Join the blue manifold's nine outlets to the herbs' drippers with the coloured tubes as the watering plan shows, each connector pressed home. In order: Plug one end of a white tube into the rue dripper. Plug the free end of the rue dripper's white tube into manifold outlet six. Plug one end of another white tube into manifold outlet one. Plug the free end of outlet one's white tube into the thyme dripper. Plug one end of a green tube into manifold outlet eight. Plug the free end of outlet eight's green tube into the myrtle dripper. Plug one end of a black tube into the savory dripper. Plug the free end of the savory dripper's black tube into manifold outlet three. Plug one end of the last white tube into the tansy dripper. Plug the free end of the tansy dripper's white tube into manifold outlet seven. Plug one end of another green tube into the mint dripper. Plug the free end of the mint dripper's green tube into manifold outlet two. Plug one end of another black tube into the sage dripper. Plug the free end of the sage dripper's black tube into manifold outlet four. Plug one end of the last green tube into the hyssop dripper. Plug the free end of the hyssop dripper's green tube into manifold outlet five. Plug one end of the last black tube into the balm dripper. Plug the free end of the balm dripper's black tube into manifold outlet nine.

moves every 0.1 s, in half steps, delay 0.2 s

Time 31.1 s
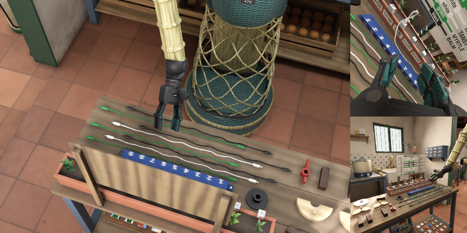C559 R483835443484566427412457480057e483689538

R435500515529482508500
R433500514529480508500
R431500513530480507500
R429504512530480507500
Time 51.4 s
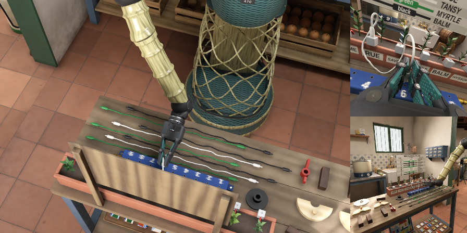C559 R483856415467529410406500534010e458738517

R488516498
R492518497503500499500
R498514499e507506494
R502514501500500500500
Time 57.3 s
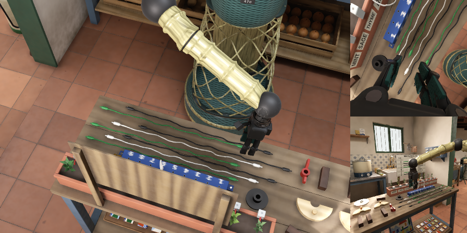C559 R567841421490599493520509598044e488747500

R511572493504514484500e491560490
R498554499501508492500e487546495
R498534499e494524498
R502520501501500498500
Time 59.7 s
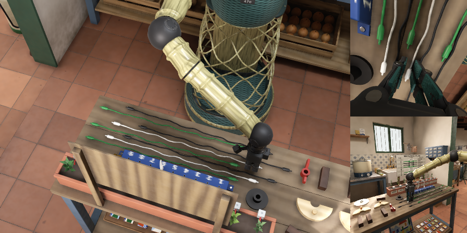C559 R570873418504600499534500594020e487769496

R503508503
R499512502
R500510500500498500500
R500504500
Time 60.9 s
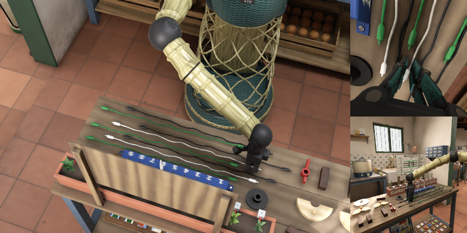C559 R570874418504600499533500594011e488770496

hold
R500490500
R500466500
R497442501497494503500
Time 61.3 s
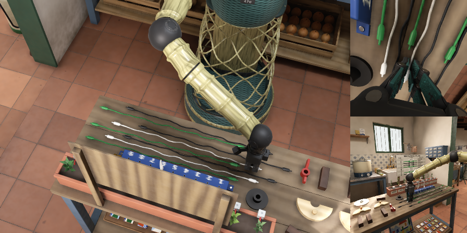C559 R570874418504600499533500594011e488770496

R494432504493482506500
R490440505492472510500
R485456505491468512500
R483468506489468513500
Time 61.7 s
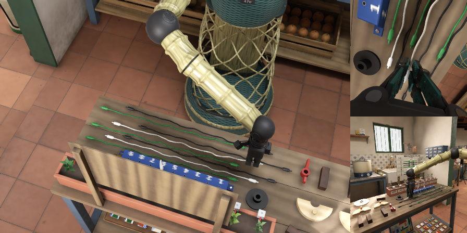C559 R568861418500600494521505598011e485760498

R482472508486468514500
R482476508484468513500
R480478508483468511500e475472516
R479482511483470513500
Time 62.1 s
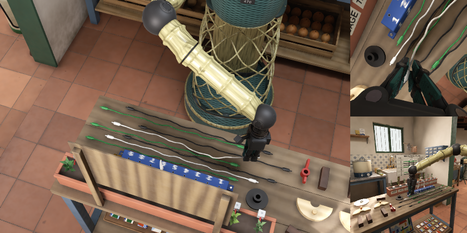C559 R564854420493598483496517599011e483751500

R480484514483470513500
R481484512480472514500
R483486513480472514500
R481490517479474516500
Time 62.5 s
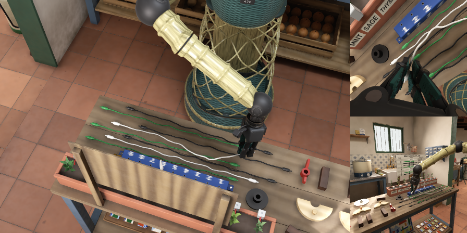C559 R560851422489594467471529591011e477744504

R481490517477476517500
R480490514476478519500
R481490512476480519500
R481494512476480519500
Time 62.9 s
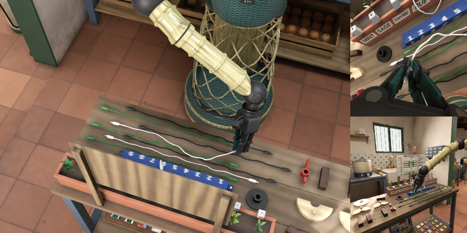C559 R556849425486586451453537580011e475739507

R478496507473482520500
R479500499475486523500
R483502489474488525500
R487504484473490526500
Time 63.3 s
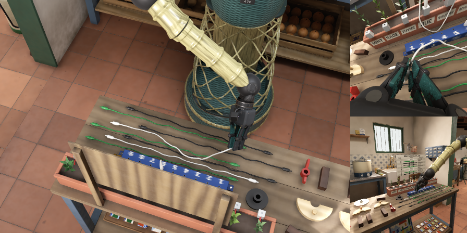C559 R550847427482571432434543562011e475734509

R489506483475490527500
R490506481476492530500
R490506481476494530500
R494504483478494530500e534526478
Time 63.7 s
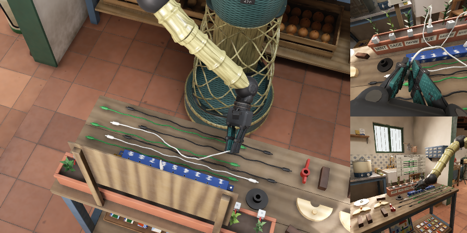C559 R548848423475552418421538548011e482736506

R494504483478496530500e516544478
R492504482478496532500e525540477
R492504482479496533500e544522478
R495504483481498534500e557514478
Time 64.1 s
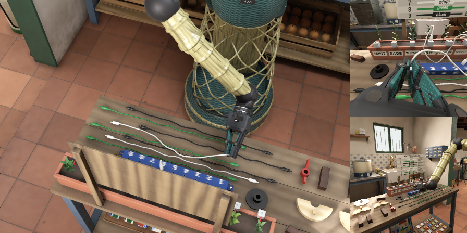C559 R546849419469531410412526539011e488743501

R494504481483498534500e561516480
R489510472486498533500
R482514455488498527500
R478518443491498520500
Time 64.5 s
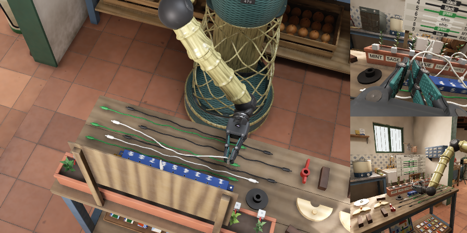C559 R544851414466511407407507535011e500746497

R477522436497500509500
R480522444e505526493
R486520463e504518495
R492512480
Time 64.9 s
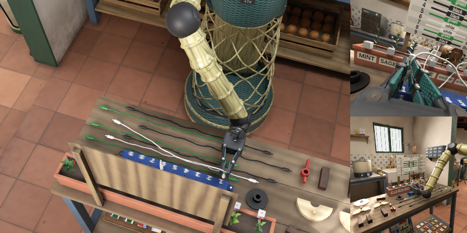C559 R539855401466504406406500534011e503753494

R495508490
R498504495
hold
hold
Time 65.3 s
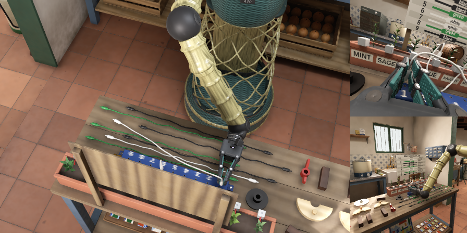C559 R538857398466504406406500534011e504755494

hold
hold
hold
R500500500
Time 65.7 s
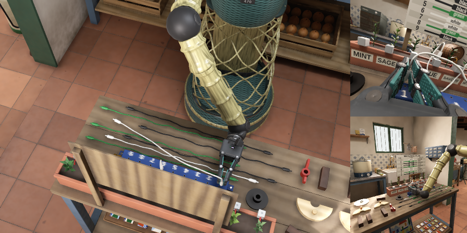C559 R538857398466504406406500534011e504755494

hold
hold
R496502501
R491506501
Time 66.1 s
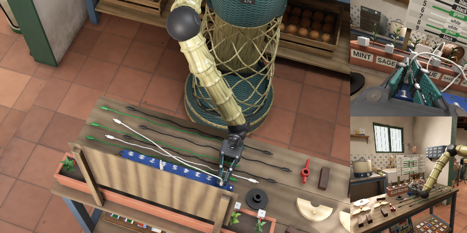C559 R538857397466504406406500534011e503755494

R491510501
R496512501
R499514502
R501516503
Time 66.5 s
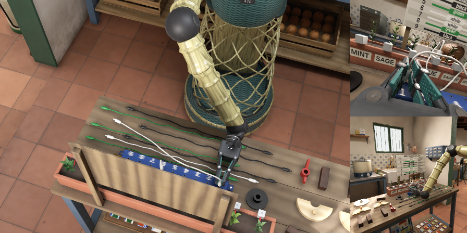C559 R536860398466504406406500534011e503757494

R500512500
hold
hold
hold
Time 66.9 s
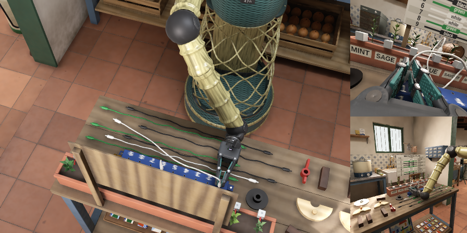C559 R537861398466504406406500534011e503759493

R500512500
R499518502
R499520502
R499524502
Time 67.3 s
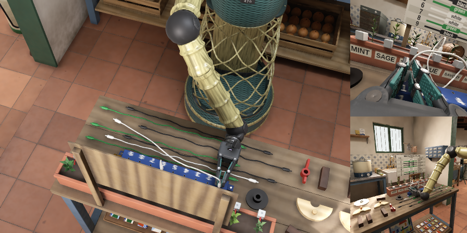C559 R537862398466503406406500534011e503760493

hold
R499512502
R500508500
R498502499
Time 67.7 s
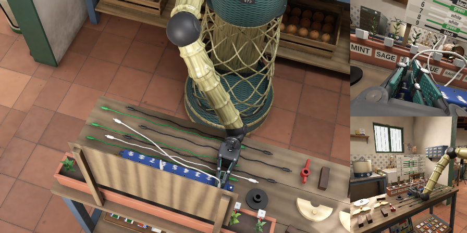C559 R537863398466502406406500534011e503761493

R500500500
hold
hold
hold
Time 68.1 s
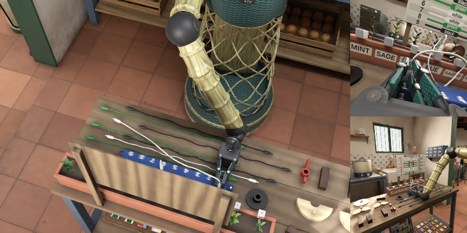C559 R537863398466504406406500534011e503761493

hold
hold
hold
R499500502500500500533
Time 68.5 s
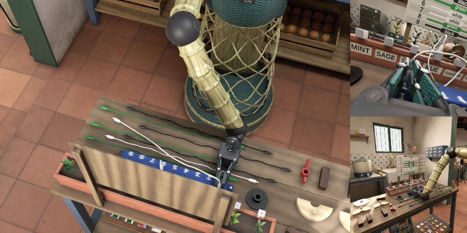C559 R537863398466504406406500534011e503761493

hold
hold
hold
hold
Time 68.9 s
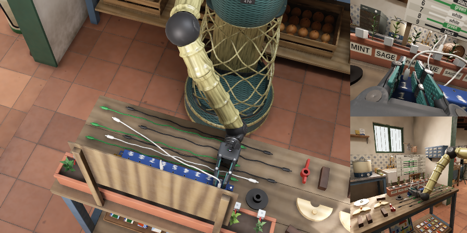C559 R536863398466504406406500534044e503761493

R506498513e506492500
R513496535e508486501
R523490560502498501500e505474504
R531484579506496502500
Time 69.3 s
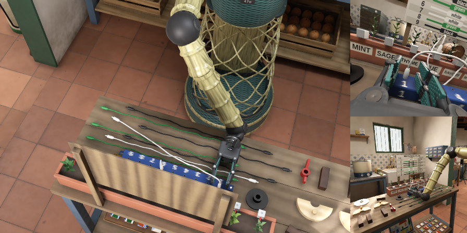C559 R538863401466504406406500534044e504759493

R531468584513492505500
R531448579521486508500
R524432575526482510500e486384538
R517426570530482511500e482372549
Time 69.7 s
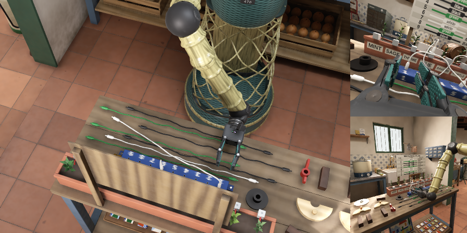C559 R544856419472512405404494527044e502745497

R490438562530482511500e462382558
R452460555531480509500e440398565
R423478546531480509500e426414569
R408488541531480509500e424426572
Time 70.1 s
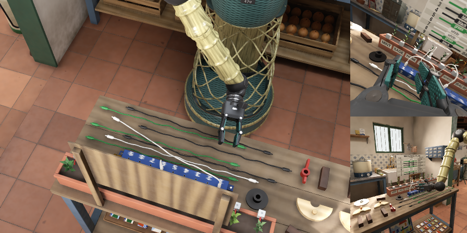C559 R544844432483529406402483513044e498726505

R405496538531480509500
R406498536530480511500
R404498535530480511500e442442577
R406496536533480510500
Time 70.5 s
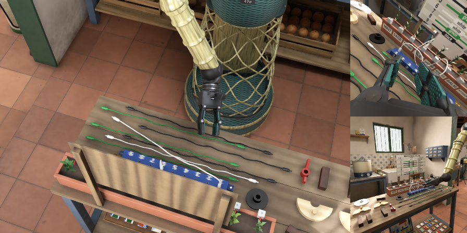C559 R521842442495551414404474490044e477706524

R406494536533482510500
R406496536530482511500
R404498535530480511500e486456557
R404498535530480511500
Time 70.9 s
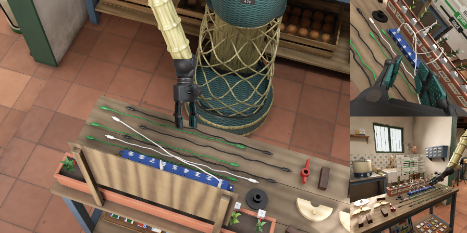C559 R500841450502569428409471470044e467696541

R406496536532482512500
R406496536532482512500
R404494535530482511500
R404496535530482511500
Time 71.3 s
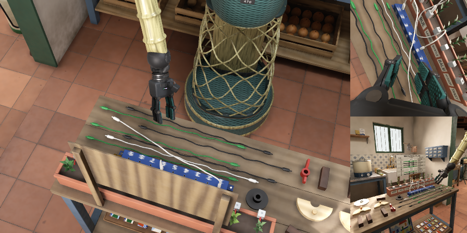C559 R479841458506584446417474450044e465689550

R402496534532482512500
R405496533532480512500e506496500
R405496533530480511500
R400498536530482511500
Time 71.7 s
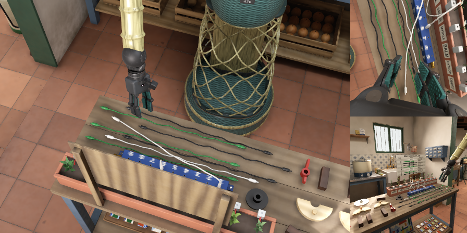C559 R458840466506594467428481433044e465686554

R410514531530482511500
R427536524529480513500
R450558516527482512500
R476572506524486511500e514552426
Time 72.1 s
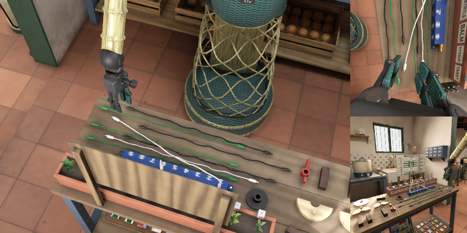C559 R438843474502599489440492420044e464690549

R493566502516490508500e514546439
R500544500
R502524501504498501500
R502512501
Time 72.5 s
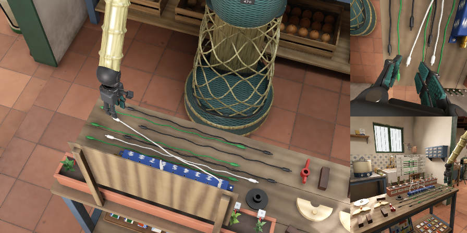C559 R435857475497600501446500416044e466700537

R501508498
hold
hold
hold
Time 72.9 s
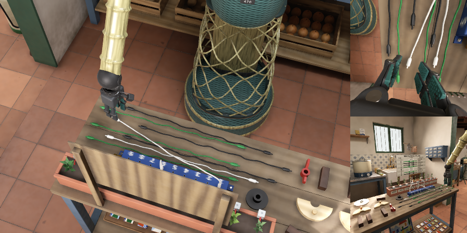C559 R435859475497600503447501415044e466701535

R506514496499500502476
R510532491499498502500
R512546491500498500500
R511548493
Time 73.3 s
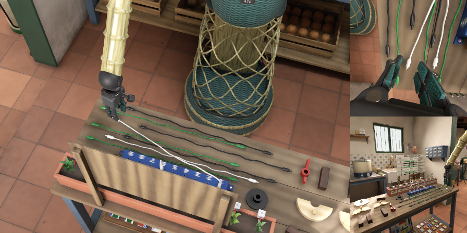C559 R436862474496600502447500415020e467704533

R508542495500498500500
R503530497
R503524499
R500518500
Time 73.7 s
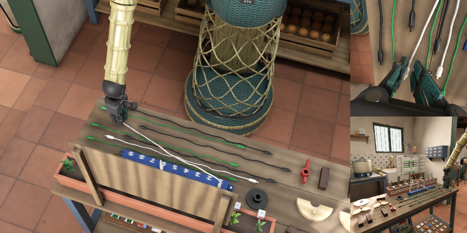C559 R437872473497600503448501414020e466710528

R500510500
hold
hold
R502502501500500500490
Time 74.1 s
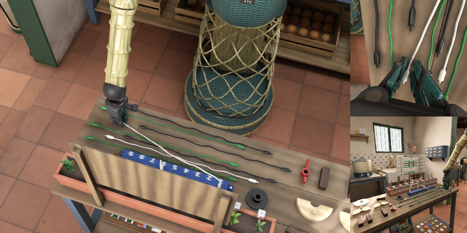C559 R437874472497600502448500414020e466712527

R502502501500500500490
R499502502500500500484
hold
hold
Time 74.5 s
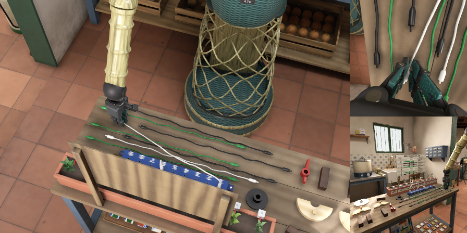C559 R438874472497600502448500414011e466712527

hold
R502498501
R502476501
R503450499496502499500e498464529
R508422496491506497500e492444552
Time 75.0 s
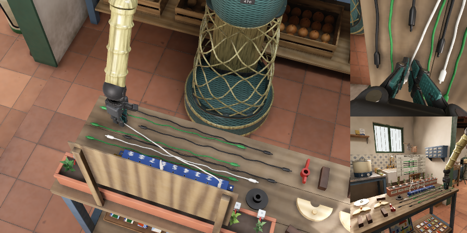C559 R437872473497600502448500414011e466710528

R515406495483510494500e490432567
R528400489477516492500e491428578
R540402485474518490500e489432581
R554414479472518490500e497442573
